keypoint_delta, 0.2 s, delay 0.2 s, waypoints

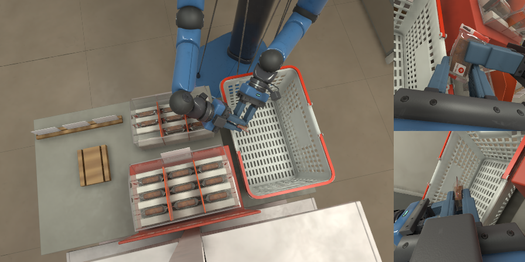R 143 884 265, 86 49 -17, -46 57 -68, 15. L 149 910 289, -42 49 -76, -84 -52 12, 35. Base. Camera 1210, 0 96 27, 100 0 0

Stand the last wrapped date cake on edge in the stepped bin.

R500500499497504498501498504 L501499502482489502518511497 B500500500
